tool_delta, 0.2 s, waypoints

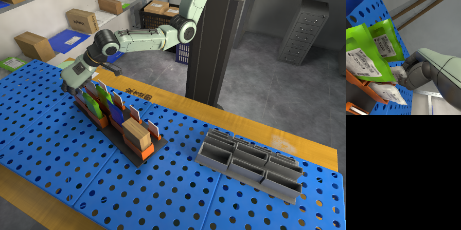R -397 568 628, -44 82 37, -65 -1 -76, 10, tips 20 42 148, 31 71 150, 8 70 149, -14 52 67. Camera 774, 1 76 65, 100 -1 0

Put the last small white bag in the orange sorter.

R500500501500500500503t500499500i500502500m500502500r500500500
